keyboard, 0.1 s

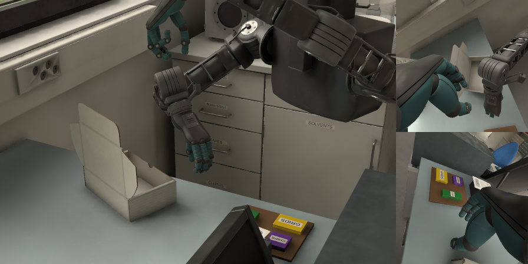R -6 734 1339, 0 100 1, 55 1 -84, 47, tips 15 16 124, 21 78 125, 4 78 125, -12 78 122. L -58 425 1326, 32 95 -8, 92 -33 -22, 31, tips 14 -24 124, 24 -70 125, 7 -70 125, -10 -41 66. Base. Camera 859, 0 43 90, 100 1 0

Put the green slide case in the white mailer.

R> d18 s17 q4 x1 L> x1
